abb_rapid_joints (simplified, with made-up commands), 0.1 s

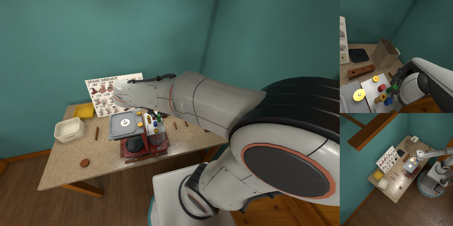R joints -33 -8 128 -64 82 88, 453 94 285, 1 -1 -100, 50 -87 1, 9, tips 22 50 176, 35 80 178, 9 81 178, -15 61 79, -31 60 72. Torso joints 515. Base. Camera 15 139 827, 62 -15 -77, -24 -97 0
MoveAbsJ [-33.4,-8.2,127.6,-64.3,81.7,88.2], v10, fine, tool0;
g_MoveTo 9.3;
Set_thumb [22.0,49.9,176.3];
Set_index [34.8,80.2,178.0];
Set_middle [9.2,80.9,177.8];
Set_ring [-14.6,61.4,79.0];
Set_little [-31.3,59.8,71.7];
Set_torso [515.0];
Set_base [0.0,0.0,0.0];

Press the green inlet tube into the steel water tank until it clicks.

MoveAbsJ [-33.4,-8.1,127.7,-64.3,81.5,88.4], v10, fine, tool0;
g_MoveTo 0.0;
Set_thumb [27.5,81.9,163.3];
Set_index [30.3,64.2,172.0];
Set_middle [7.7,65.4,169.8];
Set_ring [-15.0,61.9,78.6];
Set_little [-30.6,59.7,71.7];
